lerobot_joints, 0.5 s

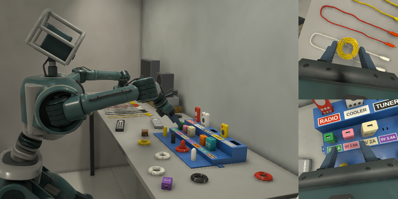R joints 106 15 -106 88 66 -69 81, 597 -20 78, 64 0 -77, 0 -100 0, 60. L joints 111 67 -118 63 -107 87 -86, 466 656 55, -6 47 -88, 99 14 0, 58. Torso joints 243. Base. Camera 16 -1301 463, 32 93 -19, 95 -32 2
{"right_j1.pos": 105.6, "right_j2.pos": 14.9, "right_j3.pos": -105.7, "right_j4.pos": 88.3, "right_j5.pos": 66.0, "right_j6.pos": -69.1, "right_j7.pos": 81.1, "right_grip.pos": 55, "left_j1.pos": 111.0, "left_j2.pos": 66.7, "left_j3.pos": -117.7, "left_j4.pos": 62.9, "left_j5.pos": -107.1, "left_j6.pos": 87.5, "left_j7.pos": -86.4, "left_grip.pos": 53, "t1.pos": 243.3, "forward.pos": 0.0, "left.pos": 0.0, "turn_left.pos": 0.0}

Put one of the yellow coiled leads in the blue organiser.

{"right_j1.pos": 109.6, "right_j2.pos": 35.8, "right_j3.pos": -105.3, "right_j4.pos": 99.1, "right_j5.pos": 79.4, "right_j6.pos": -71.2, "right_j7.pos": 66.0, "right_grip.pos": 55, "left_j1.pos": 114.9, "left_j2.pos": 65.4, "left_j3.pos": -115.8, "left_j4.pos": 85.9, "left_j5.pos": -106.7, "left_j6.pos": 95.3, "left_j7.pos": -75.3, "left_grip.pos": 44, "t1.pos": 243.0, "forward.pos": 0.0, "left.pos": -0.1, "turn_left.pos": 0.0}
